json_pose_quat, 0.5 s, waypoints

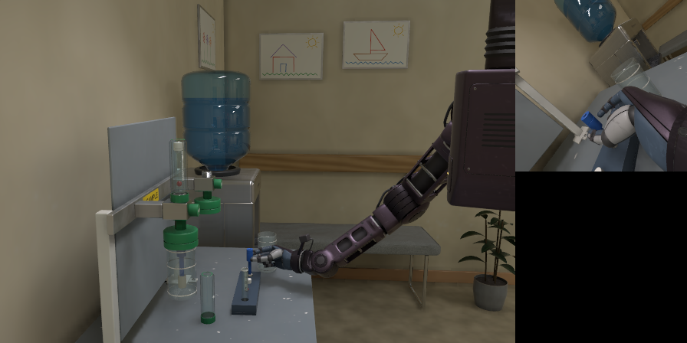R 616 -210 81, 81 57 -10, 58 -82 0, 14, tips 13 20 104, 13 58 105, 5 37 62, -8 34 55, -18 32 50. Base. Camera 101 848 519, 42 -89 -16, -90 -43 0
{"arm": {"position": [0.616, -0.210, 0.081], "rotation": [0.202, -0.706, -0.224, -0.641], "gripper": 0.014, "thumb": [0.013, 0.020, 0.104], "index": [0.013, 0.058, 0.105], "middle": [0.005, 0.037, 0.062], "ring": [-0.008, 0.034, 0.055], "little": [-0.018, 0.032, 0.050]}, "base": [0.000, 0.000, 0.000]}

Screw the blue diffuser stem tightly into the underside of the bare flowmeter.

{"arm": {"position": [0.622, -0.208, 0.079], "rotation": [0.202, -0.709, -0.225, -0.637], "gripper": 0.004, "thumb": [0.012, 0.025, 0.104], "index": [0.013, 0.050, 0.106], "middle": [0.005, 0.037, 0.063], "ring": [-0.009, 0.034, 0.055], "little": [-0.017, 0.033, 0.050]}}
